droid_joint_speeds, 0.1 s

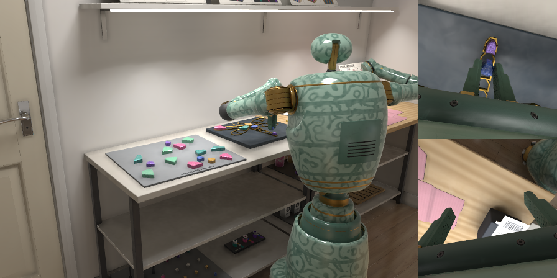R joints 73 84 -43 123 -133 133 109, 399 -401 152, 0 0 -100, -87 49 0, 110. L joints 80 28 -66 114 130 -141 -23, 453 99 63, -1 0 -100, -39 92 0, 19. Torso joints 213. Base. Camera -1272 909 638, 91 -25 -32, -26 -97 0

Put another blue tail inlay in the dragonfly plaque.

[0.00, 0.00, 0.00, 0.00, 0.00, 0.00, 0.00, 0.00, -0.08, -0.01, 0.01, -0.02, -0.10, 0.01, -0.01, 0.86, 0.000, 0.000, 0.000, 0.00]
